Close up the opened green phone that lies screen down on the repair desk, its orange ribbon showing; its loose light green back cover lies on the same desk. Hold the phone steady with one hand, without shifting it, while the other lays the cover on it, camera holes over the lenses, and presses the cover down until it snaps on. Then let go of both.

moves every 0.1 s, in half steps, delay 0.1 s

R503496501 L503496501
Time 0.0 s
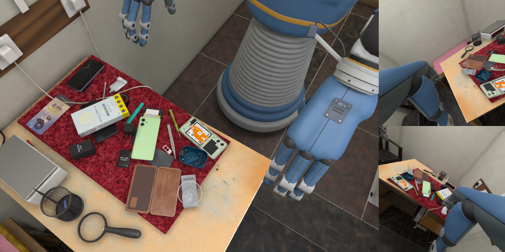C562 R468653435500600500444500417154t526483696i537667699m507668700r478668694e510487501 L557647310500600500556500583154t526517696i537333698m507332700r478331694e626504399

Ri499500500m500497500 L503496501
Ri496500500m500469498r500484502
Ri493500499m501430477r500434490
Ri491500499m503414440r502406454
Rm503438433r504420417
Rm503474452r504464426
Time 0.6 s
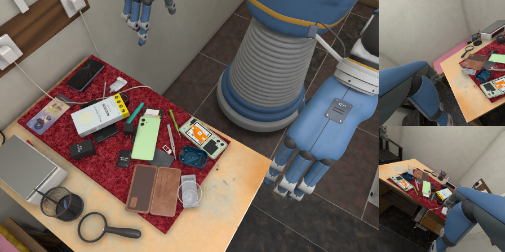C562 R468652435500600500444501417116t526483696i528667698m509583658r479583665e510487501 L557647310500600500556500583154t526517696i537333698m507332700r478331694e626504399

R501498502m501494481
Rm500498490
Rm500500493
Lm500501500
Li497500500m500519501r500510501
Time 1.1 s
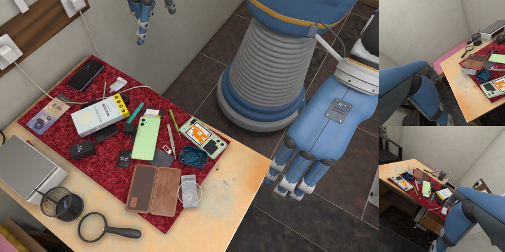C562 R468653435500600500444500417110t526482696i527667697m510570621r482565607e510487501 L557647310500600500556500583154t526517696i537333698m507332700r478331694e626504399

Li493500499m501568480r500551496
Li491500499m502590442r502596458
Li493500499m503569430r503585426
Lm502529448r503545422
Lr502510454
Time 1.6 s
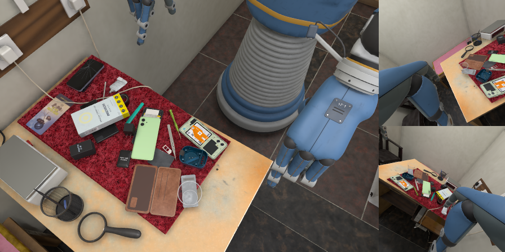C562 R468653435500600500444500417110t526482696i527667697m511570620r482565607e510487501 L557647310500600500556500583111t526518696i528333698m510427637r480432636e626504399

Lm501502490
Lm500500493r500501496
R502496499t500505501i500487502 Lt500495501i500514502r500500499
R500496488500504500500t500511502i500481502 L502496503t500488502i500520503
R500496472499510498500t500512501i500483501 L502496503501502502500i500517501
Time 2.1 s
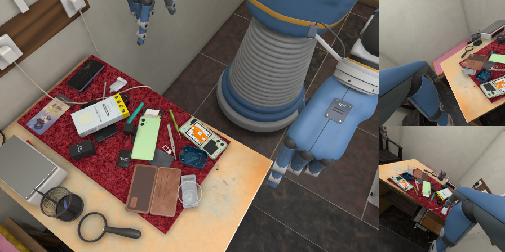C562 R467653435500600500444500417104t527485697i527658699m511570620r482565607e510487500 L557647310500600500556500583103t527515697i527342699m510430620r481436607e626504399

R497498451496518498500t500513501i500487500 L500494504502502503500t500487500i500513500
R496498429495524496500t500509500i500487500 L500494504504502507500t500490500i499511500
R493496405495530496500t500509500i500487500 L501494506505504509500t500490500i499513500
R489494386493536495500t500510500i500487500 L502494508506504510500t500488500i500512500
R489494374493540495500t500510500i500494500 L502492508509506511500t500489500i500511500
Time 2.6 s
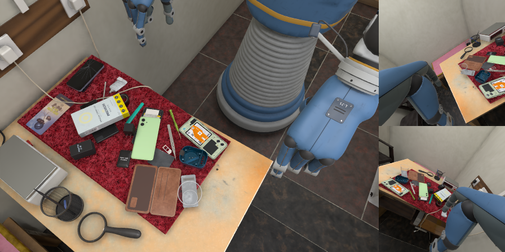C562 R466653423503600498433501426073t526503698i527634700m511570620r482565607e517490489 L556647311497600502557500582072t526496698i526366700m510430620r481436607e631504395

R491494369491544496500t500510500i500495500 L500490512510506513500t500490500i500512500
R492496366492544498500t500510500 L498488513511508515500t500490500i500512500
R493496372490542499500t500510500 L498488513512508516500t500490500i500510500
R496496398491534501500t500503500i500495500m500500499r500500499 L500490512511508515500t500490500i500505500
R498496425492524502500t500499500i499500500m500500499 L499492510509506511500t500490500i500503500
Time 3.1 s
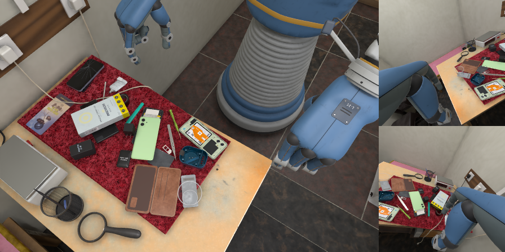C562 R464653398507599493415503448054t527519698i527628700m511570620r482565607e536501469 L556646313489599508561500579047t526479698i527382700m510430619r481436607e645506387

R497494446493518504500t500501500i500499500 L501492509507504508500t500489500i500502500
R495494456493514504500t500512499i501491499m500500497r500500497 L498492508506504506500t500499500i500503500r500500499
R495496459494514501500t500504500i500501500m500500501r499500500 L498492508506502506500t500492498i501512498m500500497r500499497
R498498460496514500500r500500501e521544465 L497494506506502506500t500497500i500502500m500500501r500500499
R499498462496512500500r500500502e508538470 L499494505504502507500t500496500i499498500r500500501
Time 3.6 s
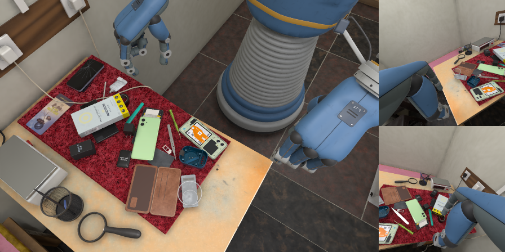C562 R463653387506599489409501459046t527525698i527623699m511570618r481565605e545508462 L555645314485598513563500577032t527468697i528389699m510430617r481435605e652508383

R495496464496512500500e498532476 L500494507503502505500i499495501
R495496464496514500500e491532477 L500494507503504505500
R495496464496514500500e488532479 L500494507
R496496465496514500500e488532479 L500496507505502504500
R496496465497512502500e488532479 L499494505505502504500
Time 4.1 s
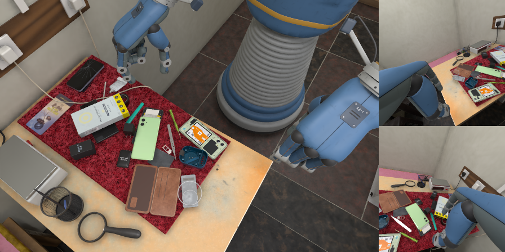C562 R463653379506599487406501467051t527522698i526627700m511570620r482565607e546512459 L555644315482597515565500576033t526466698i527384700m510430620r481435607e657510381

R495496464496512500500e485532479 L499492505505502504500
R495498443496520500500e479544473 L497492506504504507500
R491496413491528501500e473564462 L498492508507504508500
R492498387490536499500e463582457 L499492510508506509500
R493498377488540500500e452594454 L498492508509506511500
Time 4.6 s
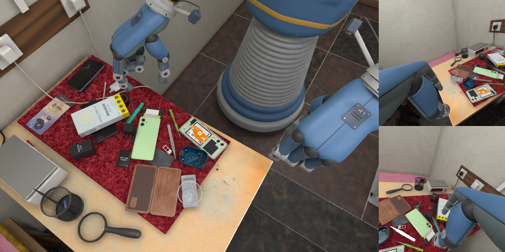C562 R461653367504599483402501480051t527522698i526627700m511570620r482565607e543518455 L555644316479596519566500575033t526466698i527384700m510430620r481435607e663513377

R494498381488540500500e440600456 L498492508508506509500
R492498394489536502500e437602463 L498490508508504509500
R491496413489530502500e437598467 L499490510507504508500
R491496429489524502500e443594473
R493496448491516501500e451580480 L498494508505502504500
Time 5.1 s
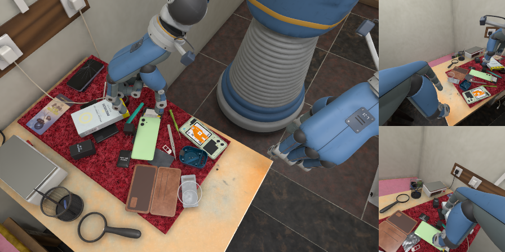C562 R460653345499598479400500505051t527522698i526627700m511570620r482565607e534534449 L554643317474594524569500573033t527466698i527384700m510430620r481435607e671518373

R496498465491510501500e459564485
R496498481494506501500
L499496505
hold
hold
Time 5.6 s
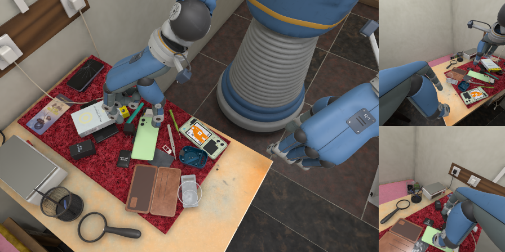C562 R459653338496597476401499512051t527522698i526627700m511570620r482565607e530539447 L554642318473593526569500572033t527466698i527384700m510430620r481435607e672519373

hold
hold
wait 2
L499492505
hold
hold
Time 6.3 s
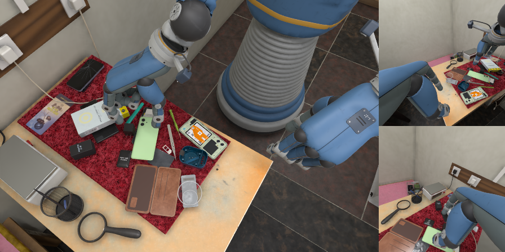C562 R459653338497597475401500512051t527522698i526627700m511570620r482565607e530539447 L554642318473593526569500572033t527466698i527384700m510430620r481435607e672519373

hold
L500496504
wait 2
R502498503
R502506503e485538495 L500504504e493528488
R502518503e485552495 L500518504e493542488
R500538504e485568495 L499538503e491560489
R500554504e489584493 L499556503e490574487
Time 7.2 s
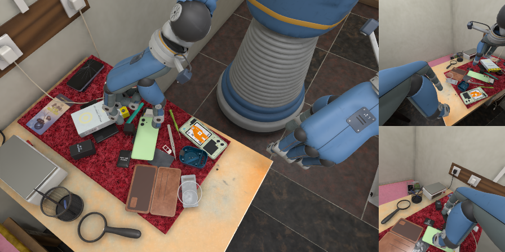C562 R459654338497597475401500512051t527522698i526627700m511570620r482565607e530542447 L554643318473593526569500572033t527466698i527384700m510430620r481435607e672521373

R498566504e488592491 L499566503e489582485
R499564503e491590492 L499562503e492580486
R500556504e489584493 L499554503e491574489
R500550504e490582494 L499548503e492572491
R500550504e490584494 L500552504e491574492
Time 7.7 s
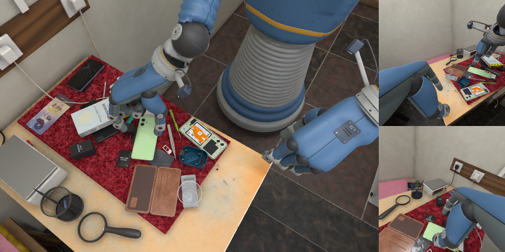C562 R459667338497597475401500512051t527522698i526627700m511570620r482565607e530553447 L554656318473593526569500572033t527466698i527384700m510430620r481435607e672533372

R500552504e490586494 L500554504e491576492
R501556502e489588493 L499556503e491576492
R501554502e489586493 L499554503e491574492
R502552503e490584494 L499552503e491572492
R500550504e490582494 L500550504e492572493
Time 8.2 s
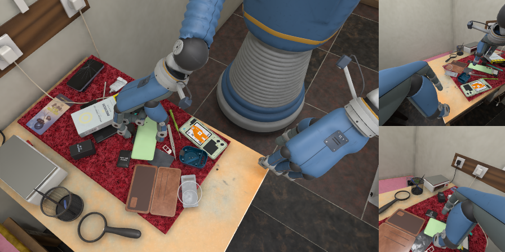C562 R459678338497597475401500512051t527522698i526627700m511570620r482565607e530565447 L554667318473593526569500572033t527466698i527384700m510430620r481435607e672545372

R500544504e489578497 L500544504e493568495
R500532504e489566497 L499530503e493556495
Re488550495 L499514503e492540493
Le491526492
hold
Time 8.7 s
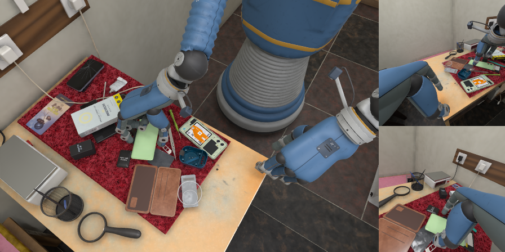C562 R459685338497597475401500512051t527522698i526627700m511570620r482565607e530572447 L554674318473593526569500572033t526466698i527384700m510430620r481435607e672552373

R500498504
hold
hold
hold
R499498503
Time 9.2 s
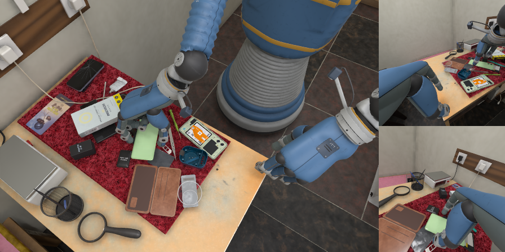C562 R459685338497597475401500512051t527522698i526627700m511570620r482565607e530572447 L554674318473593526569500572033t527466698i527384700m510430620r481435607e672552373

R497502502
R495506499
R492510498499498498500e467540496
R492510498e462542494
R493510500
R497510499
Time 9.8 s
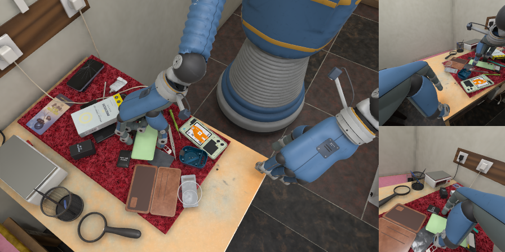C562 R457687338497597475401500512051t527522698i526627700m511570620r482565607e526574447 L554675318473593526569500572033t526466698i527384700m510430620r481435607e672552373

R498510501
R501508502
R499508503
R500506504
R500506504
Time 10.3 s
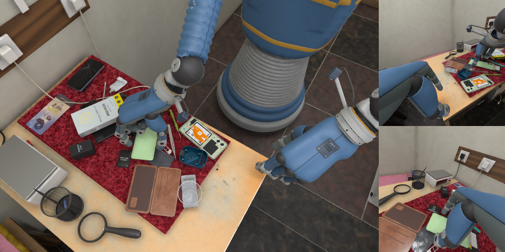C562 R457690337498597475401500511051t527522698i526627700m511570620r482565607e525576447 L554674318473593526569500572033t527466698i527384700m510430620r481435607e672552373

R500506504
R500506504
R500506504
R500506504
R500508504
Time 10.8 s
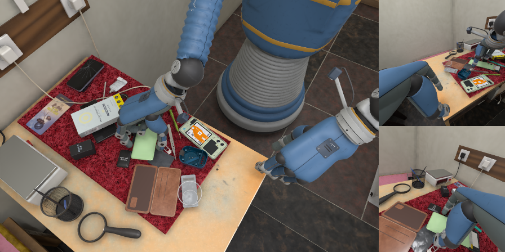C562 R457691337498597475401501511051t527522698i526627700m511570620r482565607e525577447 L554674318473593526569500572033t527466698i527384700m510430620r481435607e672552373

R500496504
hold
Rt499500499
hold
hold
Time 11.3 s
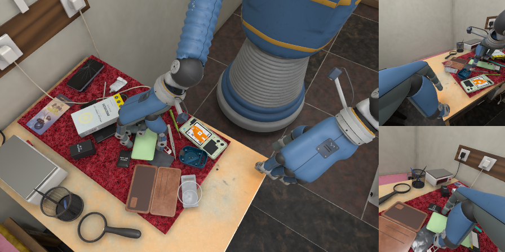C562 R457691337498597475401501511051t526522698i526627700m511570620r482565607e525577447 L553675318473593526569500572033t527466698i527384700m510430620r481435607e672552373

hold
hold
hold
Rt501500501
hold
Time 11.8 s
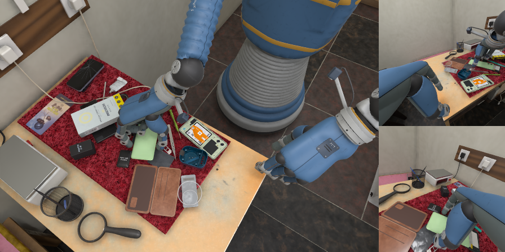C562 R457691337498597475401500511051t526522698i526627700m511570620r482565607e526577447 L554674318473593526569500572033t527466698i527384700m510430620r481435607e672552373

R502494503501500502500t501505500i500495500
R502488503500502504500
R504486502t500505500i500495500e494526494
Rt500504500i500495500
R504492502501500502500t500504500i500495500
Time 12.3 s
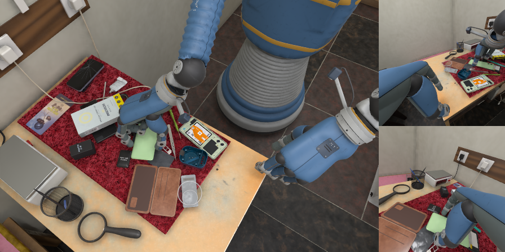C562 R457690337495597475401498512043t527527698i527622700m511570620r482565607e526576447 L554674318473593526569500572033t527466698i527384700m510430620r481435607e672552373

R499496503t500504500i500495500
Rt500505500i500495500e482532497
Rt500506500i500495500
Rt500507500i500495500
Rt499506500i500495500
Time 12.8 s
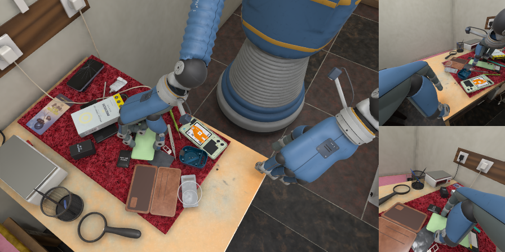C562 R457690337495597476401498512031t527535698i527615700m511570620r482565607e525577447 L554675318473593526569500572033t527466698i527384700m510430620r481435607e672552373

Rt499506500i500495500
Rt500505500i500495500
Rt500504500i500495500
Rt500504500i500495500
Rt500501500i500497500m500500499
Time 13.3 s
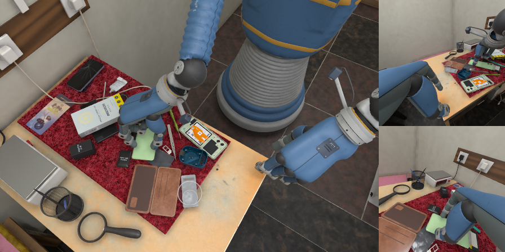C562 R457690337495597476401498512023t526541698i527610700m511570620r482565607e525577447 L554674318473593526569500572033t527466698i527384700m510430620r481435607e672552373

Rt501504499i501495499m500500496r500500496
Rt501506499i501493499m500499495r500500495
R500494504m500499495r500500495
R500492504m500500495r500500495
R500488504m500500495r500500495
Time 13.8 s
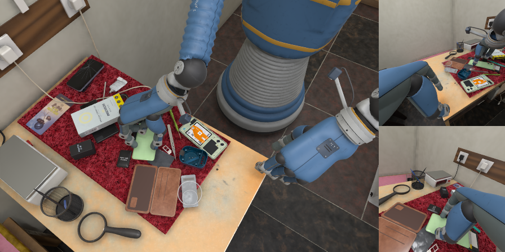C562 R457689337495597476401498512022t526541698i528608700m511569613r482565601e525577447 L554675318473593526569500572033t527466698i527384700m510430620r481435607e672552373

R502482503m500500495r500501495
R502476503m500500495r500501496
R502466503m500500495r500501496
R500458504
R499460503m500501497r500502497
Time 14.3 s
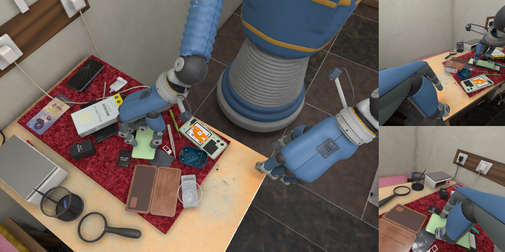C562 R458685337495597476401498512020t527542698i528608700m511570606r482566594e526574448 L554674318473593526569500572033t527466698i527384700m510430620r481435607e672552373

R499470503
hold
hold
hold
hold
hold
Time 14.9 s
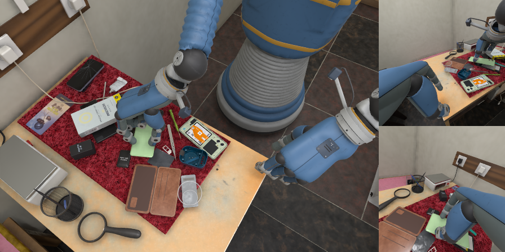C562 R457682337495597476401498512019t527544698i528606700m511571604r482568592e525572448 L554675318473593526569500572033t527466698i527384700m510430620r481435607e672552373

hold
R501494506
R501494509
hold
R501494506
hold
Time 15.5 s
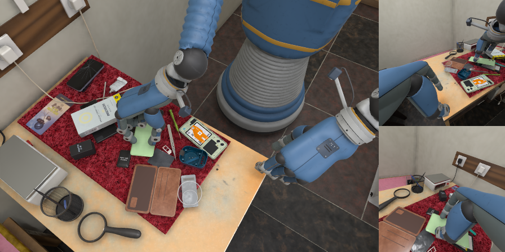C562 R457682337495597476401498512018t527545698i528605700m511571604r482568592e526571449 L554674318473593526569500572033t527466698i527384700m510430620r481435607e672552373

hold
R506494506499504498500i500497499m500501499
R512492509497508499500
R527490514496516498500e499518494
R541488523497524499500e500518493
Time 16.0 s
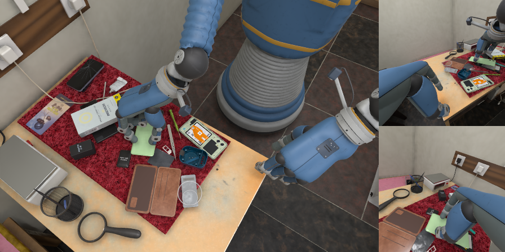C562 R459681338495597475401499515015t527547697i528603699m511571603r482568592e527570449 L553675318473593526569500572033t527466698i527384700m510430620r481435607e672552373

R558490529498534497500t499503500i500497500e499526491
R570492533499542498500t499500501i500500501m500499517r500497515e504536486
R569494532499542498500t499502501i500498501e503544485
R548496523t500503500i501497500
Rt500505500i501495500
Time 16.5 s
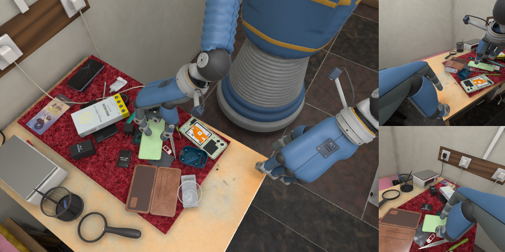C562 R471680343489596475408499539011t526549698i529601700m511570619r482565606e529570448 L554674318473593526569500572033t527466698i527384700m510430620r481435607e672552373

Rt500505500i500495500
Rt500504500i500496500
R500498504501500497500t500504500i500495500
Rt500504500i501495500
Rt500504500i501495500
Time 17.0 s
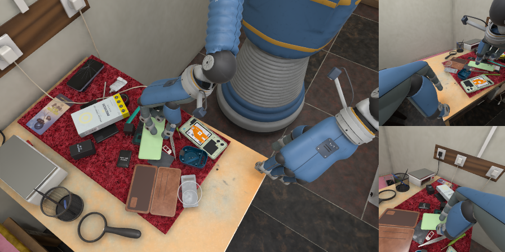C562 R471680343489596476409500541000t527556698i529594700m511570620r482565607e528571448 L553674318473593526569500572033t527466698i527384700m510430620r481435607e672552373

Rt500504500i501495500
Rt499505500i500495500
Ri500495500
Rt500496500i499505500
Rt500486500i498515500
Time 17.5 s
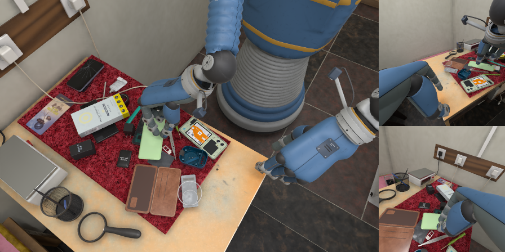C562 R471680343489596476409500541000t526561698i530588700m511570620r482565607e528572448 L554674318473593526569500572033t527466698i527384700m510430620r481435607e672552373

R498496504500498500500t500478500i497525500
R494498501500494500500t500474500i497526500
R492498498500492500500t500475500i498524500
R489498497499488498500
R487498494499486498500
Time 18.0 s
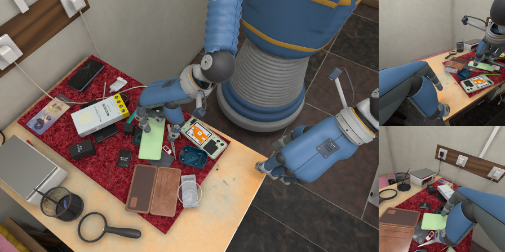C562 R470680343490597476407500537045t526526698i526624700m511571620r482565607e527571448 L554674318473593526569500572033t527466698i527384700m510430620r481435607e672552373

R484498493499484498500
R483500491499482498500
R480502489499480498500
R477504488499476498500
R476506486499476498500
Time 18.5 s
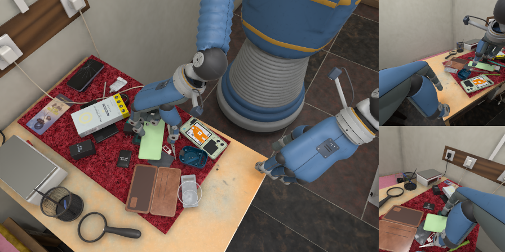C562 R467681340495597475403501526048t526524698i526625700m511571620r482565607e524570450 L554674318473593526569500572033t527466698i527384700m510430620r481435607e672552373

R476508486499476498500
R479510487499478498500
R480512489499480498500
R486514492499484498500
R488514495497488499500
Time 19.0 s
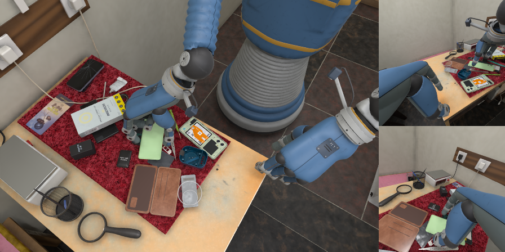C562 R463684337500597475401503511048t526524698i526625700m511571620r482565607e518571451 L554674318473593526569500572033t527466698i527384700m510430620r481435607e672552373

R492512498
R494510501497496499500
R497506502
hold
R499500503500498500500
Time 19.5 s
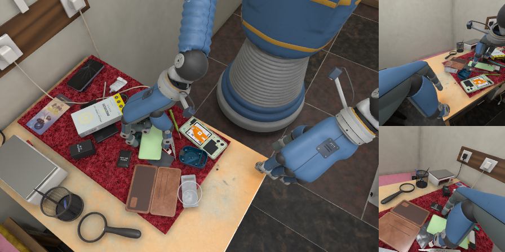C562 R462687336502597475400504507048t526524698i526626700m511571620r482565607e517573451 L554674318473593526569500572033t527466698i527384700m510430620r481435607e672552373

hold
hold
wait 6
R501500502
R501506502
R501510502
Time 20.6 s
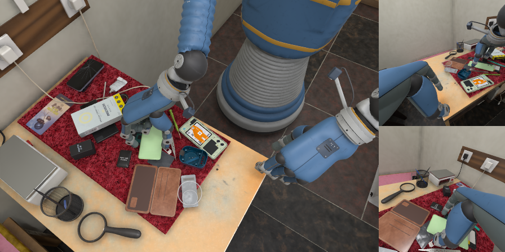C562 R462687336502597475400503507048t526524698i526626700m511571620r482565607e517573451 L554674318473593526569500572033t527466698i527384700m510430620r481435607e672552373

R501514502
R502512503
R502510503498500501500
R500508504
R500506504
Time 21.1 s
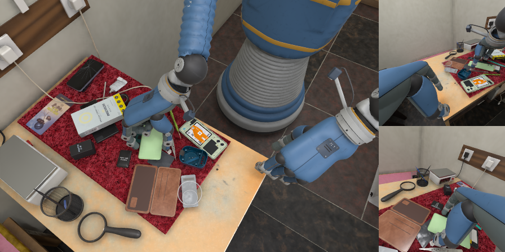C562 R462690336502597475400503507048t526524698i526626700m511571620r482565607e517575450 L554675318473593526569500572033t527466698i527384700m510430620r481435607e672552373

hold
R499502503
hold
Ri500501499
hold
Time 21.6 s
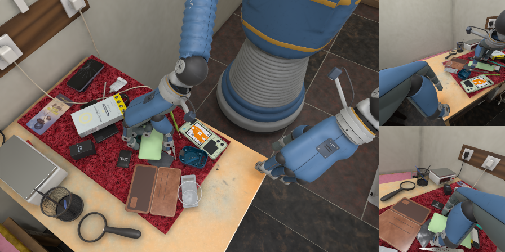C562 R462691336501597474400503507048t526524698i526625700m511571620r482565607e517576450 L554674318473593526569500572033t527466698i527384700m510430620r481435607e672552373

hold
R500498504
hold
hold
hold
hold
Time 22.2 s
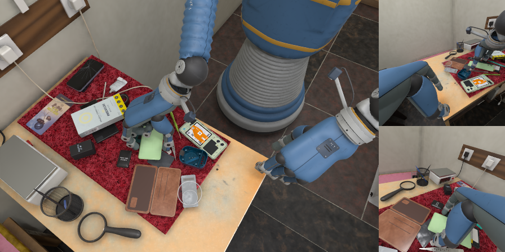C562 R462691336501597474400503507049t526523698i526626699m511571620r482565607e517575450 L554674318473593526569500572033t527466698i527384700m510430620r481435607e672552373

Ri500501501
R500496504t500506500i500496501
R502492503500500507500i500495500
R503490505499500510500t500506500i500495500e511522487
R505490504499500510500t500505500i500494500
R502490503t500505500i500495500
